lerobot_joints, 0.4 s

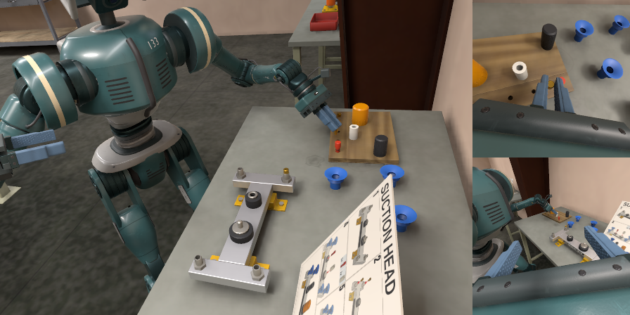R joints 2 51 37 120 -42 91 -52, 303 -274 1187, 11 98 -18, 98 -7 20, 110. L joints -22 45 22 129 -146 66 24, 421 418 935, 73 11 -67, 15 -99 0, 12. Torso joints 417. Base. Camera 984 -350 1500, -67 48 -57, 64 75 -13
{"right_j1.pos": 2.4, "right_j2.pos": 50.6, "right_j3.pos": 37.0, "right_j4.pos": 119.8, "right_j5.pos": -42.0, "right_j6.pos": 90.6, "right_j7.pos": -52.3, "right_grip.pos": 100, "left_j1.pos": -21.8, "left_j2.pos": 44.7, "left_j3.pos": 21.8, "left_j4.pos": 129.0, "left_j5.pos": -146.4, "left_j6.pos": 65.5, "left_j7.pos": 24.0, "left_grip.pos": 11, "t1.pos": 417.3, "forward.pos": 0.0, "left.pos": 0.0, "turn_left.pos": 0.0}

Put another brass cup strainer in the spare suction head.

{"right_j1.pos": 2.4, "right_j2.pos": 50.6, "right_j3.pos": 37.0, "right_j4.pos": 119.8, "right_j5.pos": -42.0, "right_j6.pos": 90.6, "right_j7.pos": -52.3, "right_grip.pos": 100, "left_j1.pos": -2.2, "left_j2.pos": 49.9, "left_j3.pos": 4.7, "left_j4.pos": 133.3, "left_j5.pos": -144.6, "left_j6.pos": 75.7, "left_j7.pos": 29.2, "left_grip.pos": 7, "t1.pos": 417.3, "forward.pos": -0.1, "left.pos": -0.2, "turn_left.pos": 0.0}
